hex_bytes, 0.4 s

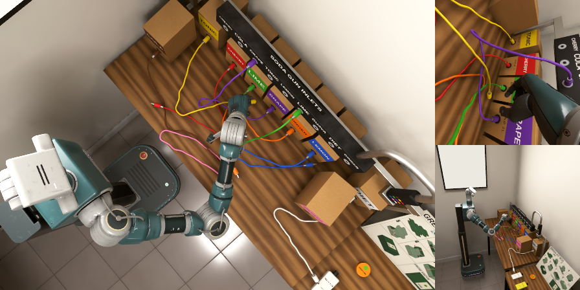R 114 1204 242, 53 84 11, -32 7 94, 13, tips 14 27 125, 16 67 126, 6 44 74, -10 40 66, -21 39 60. Base. Camera 1338, 1 100 9, 100 -1 0

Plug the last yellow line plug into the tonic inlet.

80196AB038198697D3DDA8008008007EE7F8800800800800800800800800800800800800800
